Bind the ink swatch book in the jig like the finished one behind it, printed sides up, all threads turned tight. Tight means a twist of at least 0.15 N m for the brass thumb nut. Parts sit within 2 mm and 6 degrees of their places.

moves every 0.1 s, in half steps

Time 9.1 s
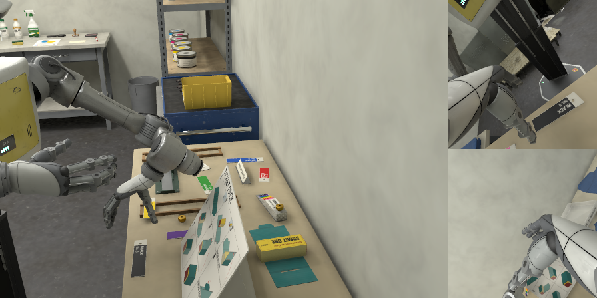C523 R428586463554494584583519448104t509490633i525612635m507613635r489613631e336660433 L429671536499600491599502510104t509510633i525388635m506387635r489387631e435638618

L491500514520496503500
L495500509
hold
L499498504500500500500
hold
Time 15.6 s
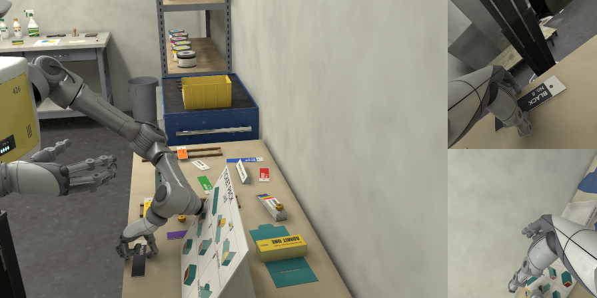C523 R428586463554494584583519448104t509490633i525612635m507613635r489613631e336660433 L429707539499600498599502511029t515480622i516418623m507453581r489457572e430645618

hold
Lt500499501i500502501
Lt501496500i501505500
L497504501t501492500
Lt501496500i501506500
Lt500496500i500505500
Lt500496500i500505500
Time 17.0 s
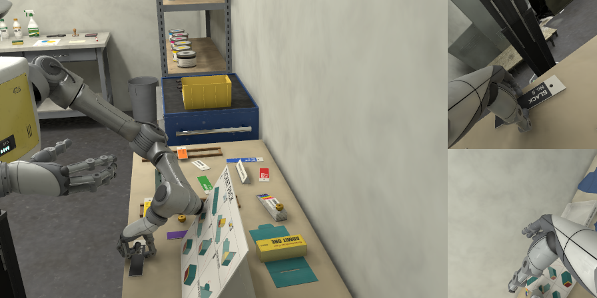C523 R428586463554494584583519448104t509490633i525612635m507613635r489613631e336660433 L429706539498600499599502512019t516474622i518426623m507453576r489457568e430645618

L499446502t501493499i501507498m500500497
L499426502t500492499i501508498m500500497r500499498e513480504
L499420504t501491498i502509497r500499498
L497434503t501490498i502510497m500499498r500499497
L497454501t501489497i502511496m500499498
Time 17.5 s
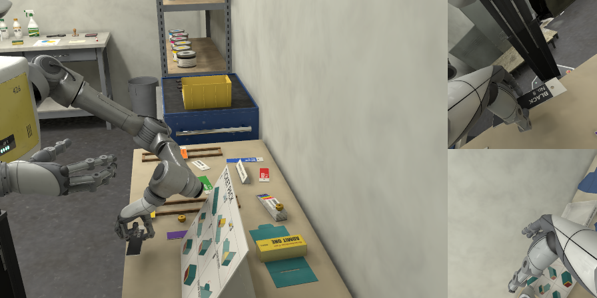C523 R428586463554494584583519448104t509490633i525612635m507613635r489613631e336660433 L429689539499600498599501512019t516474622i518426624m507452572r489455564e434640620

L499476502t501488497i501512496m500499498r500499498
hold
Lt501488497m500500498r500499498
Lt501488497m500500498
Lt501489497
Lt501489497m500500499
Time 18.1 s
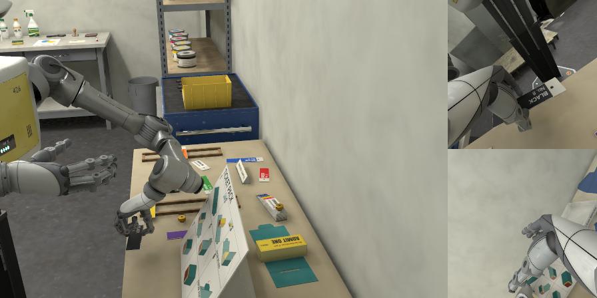C523 R428586463554494584583519448104t509490633i525612635m507613635r489613631e336660433 L429687539498600498599502512019t516474622i517426624m507451568r489453561e435638620

Lt501489498i502511496 B500502500
B498508500
B497518500
Lt501490497 B495528500
Lt501491497i501510496 B494538500
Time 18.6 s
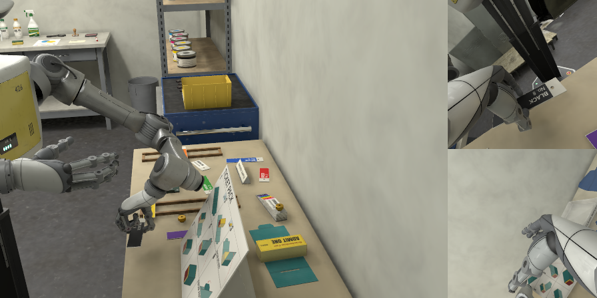C523 R428586469554494584583519448104t509490633i525612635m507613635r489613631e336660439 L429687545498600499599502512019t516474623i518426624m507452568r489453561e435638627

Lt501491497 B492546500
Lt501492498i501509497 B491553500
L497498501t501491498 B489558501
Li502510496 B489564501
Lt501491497r500500499 B488568501
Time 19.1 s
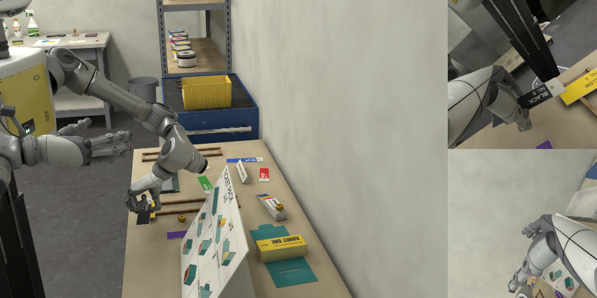C523 R430586495554494584583519448104t509490633i525612635m507613635r489613631e338660468 L431687571498600499599502512019t516474623i517426624m507452568r489453561e436639655

Lt501491497 B488570500
B487571500
Lt501489497 B488571500
Lt501488497i501511496 B488570501
Lt501488497 B489566501
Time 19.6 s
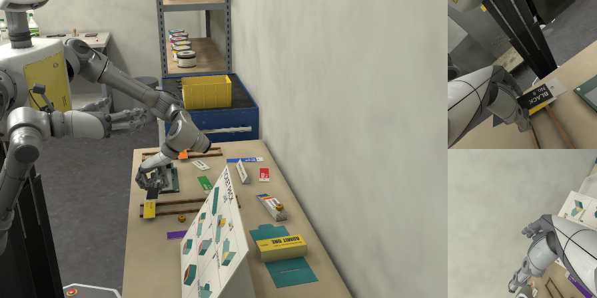C523 R432586536554494584583519448104t509490633i525612635m507613635r489613631e340660505 L433687612498600498599502512019t516474622i518426624m507452568r489453560e438639692

Lt501488497 B489561501
Lt501488497 B490555500
Lt501488497 B491549500
B493541500
B495532501
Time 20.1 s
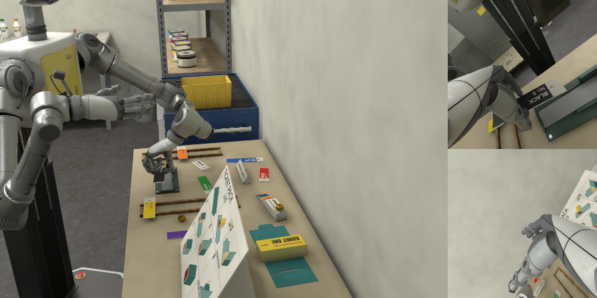C523 R434586563554494584583519448104t509490633i525612635m507613635r489613631e342660533 L434687639498600498599502512019t516474622i517426624m507452568r489453560e440639720

B496522500
B498512500
hold
hold
hold
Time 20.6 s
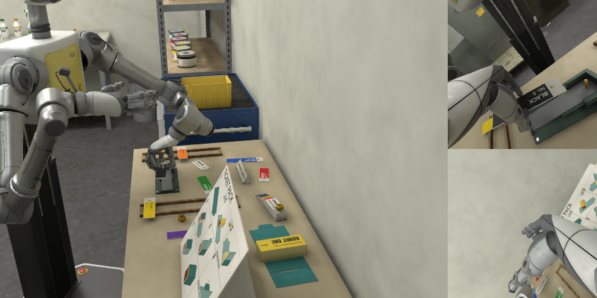C523 R434586570554494584583519448104t509490633i525612635m507613635r489613631e342660539 L435687646498600498599502512019t516474623i517426624m507452568r489453560e440639727

hold
hold
hold
hold
hold
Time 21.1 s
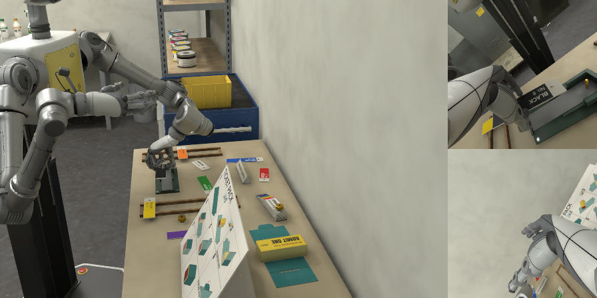C523 R434586570554494584583519448104t509490633i525612635m507613635r489613631e342660539 L435687647498600498599502512019t516474623i517426624m507452568r489453560e440639727

L492498516
L488498536502498501500
L480500559504496501500
L476500572506496500500
L478500566506498500500
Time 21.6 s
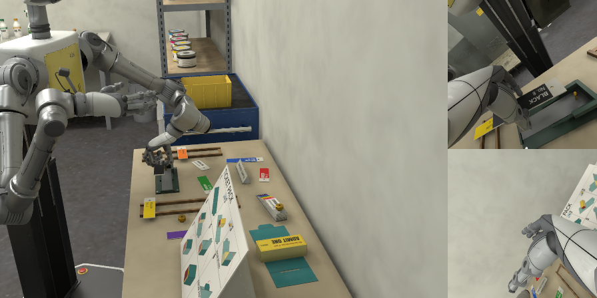C523 R434586570554494584583519448104t509490633i525612635m507613635r489613631e342660539 L431687657498600501599501514019t516474623i517426624m507452568r489453560e438639737

L484500547506498502500
L490500522
L497498508
L499498502
hold
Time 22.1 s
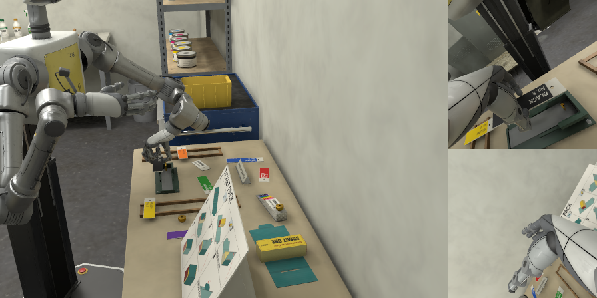C523 R434586570554494584583519448104t509490633i525612635m507613635r489613631e342660539 L430687663498600503599502515019t516474623i517426624m507452568r489453560e437638742

hold
L504504501
L514510503502498501500
L525520502506498500500
L531526502508498501500
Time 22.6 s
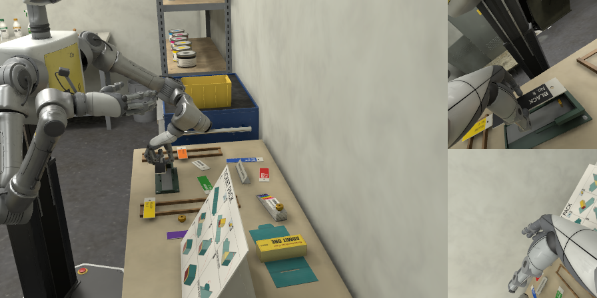C523 R434586570554494584583519448104t509490633i525612635m507613635r489613631e342660539 L432689663497600505599502516019t516474623i517426624m507452568r489453560e437638741

L527524503
L516518503503498499500
L506514502
L501510503
L499506502500500500500
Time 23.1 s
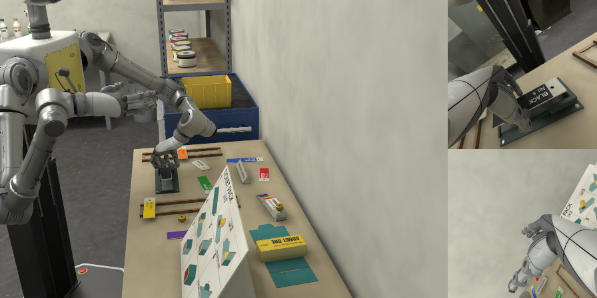C523 R434586570554494584583519448104t509490633i525612635m507613635r489613631e342660539 L437694663497600508598502517019t516474623i517426624m507452568r489453560e438639738

L497504501
L497502501
hold
hold
L499504502
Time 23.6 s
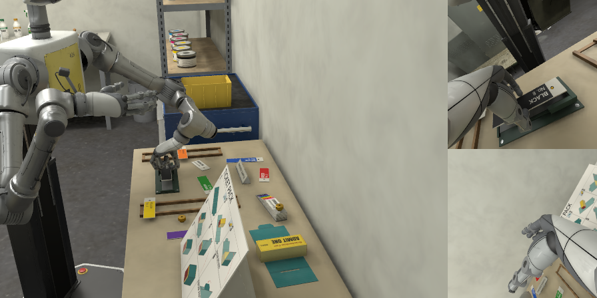C523 R434586570554494584583519448104t509490633i525612635m507613635r489613631e342660539 L437695663497600508598502517019t516474623i517426624m507452568r489453560e437639738

L499514502
L497524501
L497530501498500499500
L499526504494500498500
L498520506491500497500
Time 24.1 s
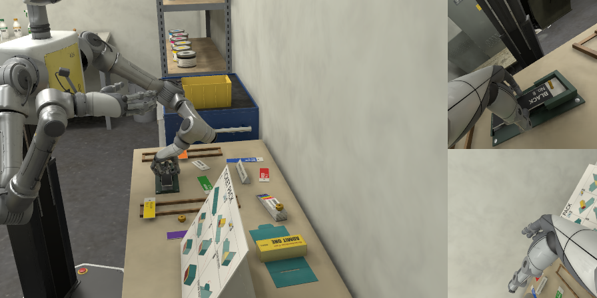C523 R434586570554494584583519448104t509490633i525612635m507613635r489613631e342660539 L437701663497600507598502517019t516474623i517426624m507452568r489453560e436641738

L499510504489500496500
L497506503490500499500
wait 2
L499498502
hold
Lt501491498i501508497
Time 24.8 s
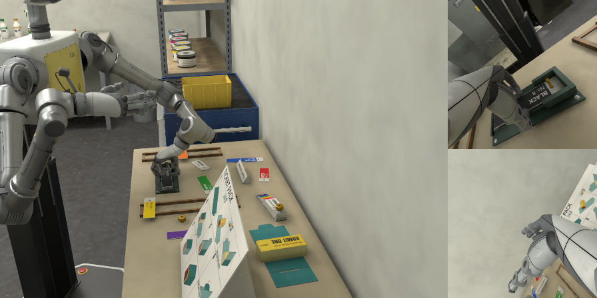C523 R434586570554494584583519448104t509490633i525612635m507613635r489613631e342660539 L437703663498600501598502517019t516474623i517426624m507452568r489453560e434642741

Lt500497499i500503499
L497500501t500501500i500499500
hold
L499498502t500502500i500498500
L499490502t500503500i500496500m500501504r500501503
L499480504t499505500i499494500m500501507r500501505
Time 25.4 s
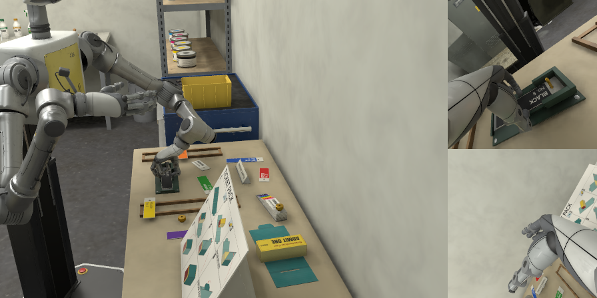C523 R434586570554494584583519448104t509490633i525612635m507613635r489613631e342660539 L437703663498600501598502517022t515476622i517424624m507452569r489454560e434642741

L499460504499500497500m500502508r500501507
L501440511497500495500m500500507r500501506
L509428530496500486500m500500505r500501505e508470540
L516426552496500475500r500502504
L525430578498500463500
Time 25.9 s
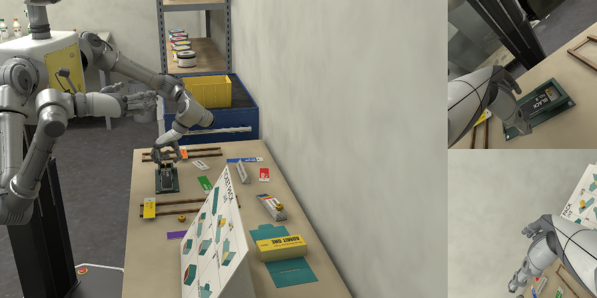C523 R434586570554494584583519448104t509490633i525612635m507613635r489613631e342660539 L439688669509600498598492517028t515480622i516419624m507453579r489456570e436635750

L533436597501500454500m500500501
L537440605501500448500
L538442608501498448500
L538444608501498448500
L540444606503500446500
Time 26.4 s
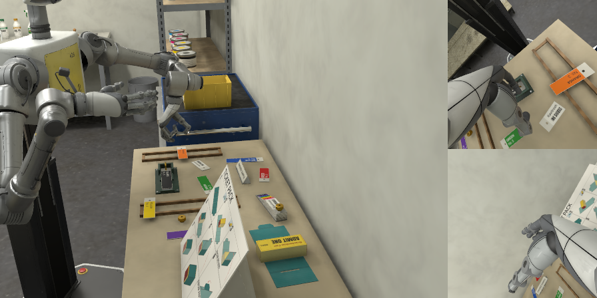C523 R434586570554494584583519448104t509490633i525612635m507613635r489613631e342660539 L451672695552585498584449518028t515480622i516419624m507453580r489457571e428615778

L538446601503500448500
L535452592501500454500
L525464570501500465500
L516476546501500477500
L506488519501500490500
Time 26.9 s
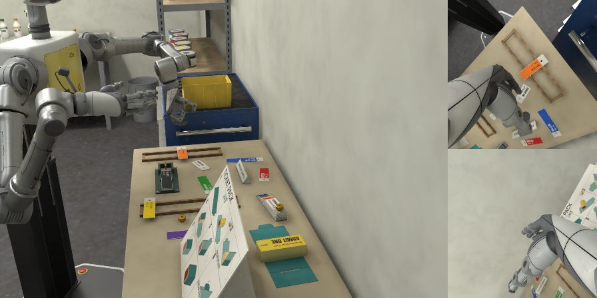C523 R434586571554494584583519448104t509490633i525612635m507613635r489613631e343660539 L460660716579561499561422517028t515480622i516419624m507453580r489457571e413597796

L503496505
hold
hold
L496498501
hold
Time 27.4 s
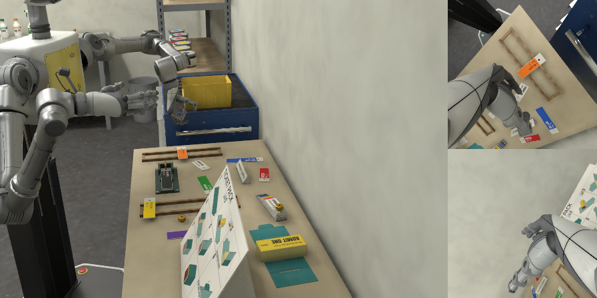C523 R434586571554494584583519448104t509490633i525612635m507613635r489613631e343660539 L460660716580560499560421517028t515480622i516419624m507453580r489457571e412597797

hold
L496498499
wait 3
R497498503 L497500501
R497494509504496499500
R496486518511492499500e505496497
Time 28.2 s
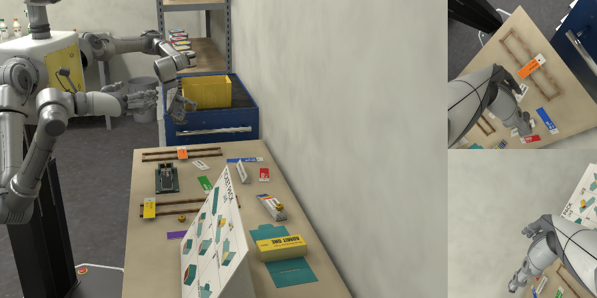C523 R434586571553493584584519449104t509490633i525612635m507613635r489613631e343660539 L460660716580560499560422517028t515480622i516419624m507453580r489457571e412597797

R494478530518486502500e507490492
R490470543528478503500e512488489
R488462555538470506500e518488489
R484456560545464511500e522484486
R481450563553460518500e522480484
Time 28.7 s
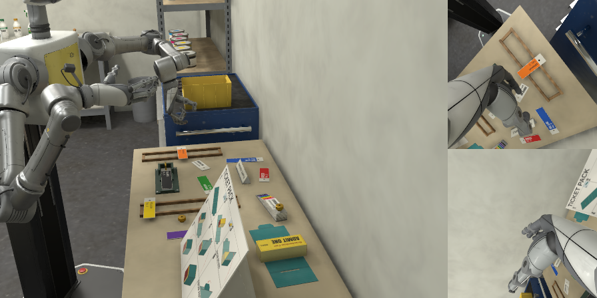C523 R432577583535471589591535475104t509490633i525612635m507613635r489613631e346657536 L460660716580560500560422517028t515480622i516419624m507453580r489457571e412596796

R478446564561454525500e525478483
R479444563568448535500e527476482
R484446556573444548500e530472480
R492448548576440561500e530468479
R506454540578438575500e532466479
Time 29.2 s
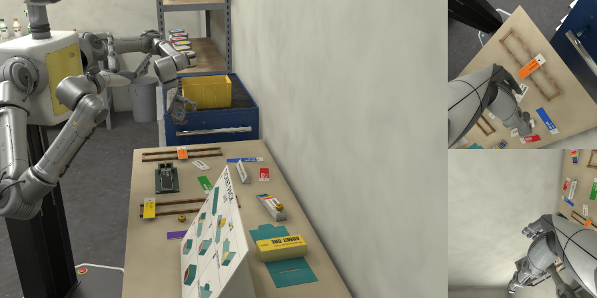C523 R427561598517429569567559544104t509490633i525612635m507613635r489613631e353650531 L460660716580560500560422517028t515480622i516419624m507453580r489457571e412597797

R523464533582436589500e533462477
R544482527581436603500e531460477
R565502526580436620500e529456476
R582528527578438632500e528454478
R594560529576444644500e527452477
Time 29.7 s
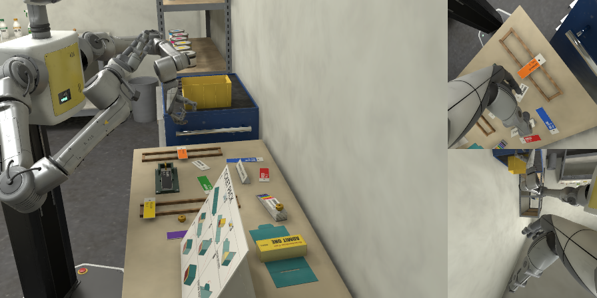C523 R443559604565432534475523594104t509490633i525612635m506613635r489613631e360639525 L460660717580560500560422517028t515480622i516419624m507453580r489457571e412596796

R600592529574452651500e524454479
R600618529574462658500e523454480
R594638527571474659500
R582658527569484660500
R568668531566496663500
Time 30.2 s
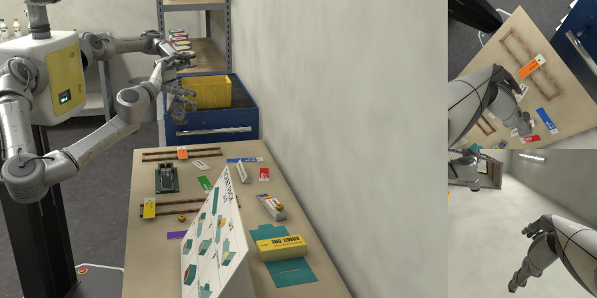C523 R469594613584528546492423563104t509490633i525612635m506613635r489613631e367628521 L460660717580560500560422517028t515480622i516419624m507453580r489457571e412597797

R551662536557512658500
R537638535542528645500e565446507
R521610530527540627500e574436512
R513588519515550613500e575430515
R503578505508558602500e573432520
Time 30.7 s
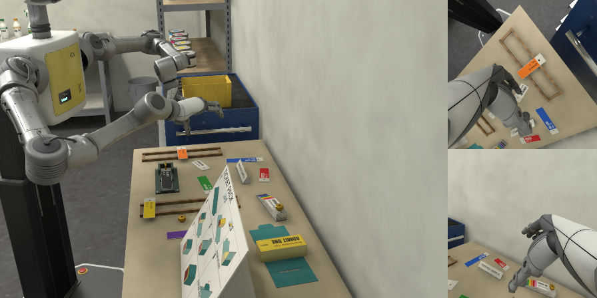C523 R476632621522580555590461521104t509490633i525612635m506613635r489613631e383615523 L460660717580560500560422517028t515480622i516419624m507453580r489457571e412596797

R496570488500566589500e568432523
R488562473492572575500e565428526
R482550460485574564500e556428523
R475538447478574552500e551430525
R470530437473574542500e544434525
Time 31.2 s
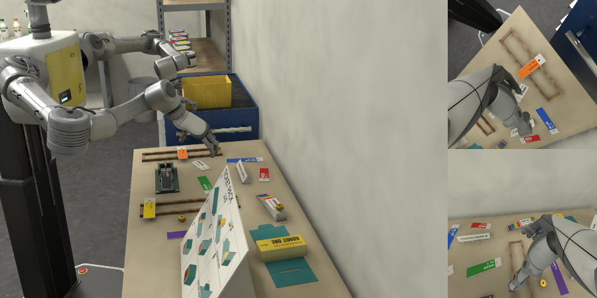C523 R472648613497589545588523459104t509490633i525612635m506613635r489613631e397598528 L460660717580560500560422517028t515480622i516419624m507453580r489457571e412596797

R467522430468570533500e540436526
R465514427466566525500e532442523
R463506427466560518500e527448522
R463500428466552512500e521454518
R465494434468546508500e519460519 Le503504499
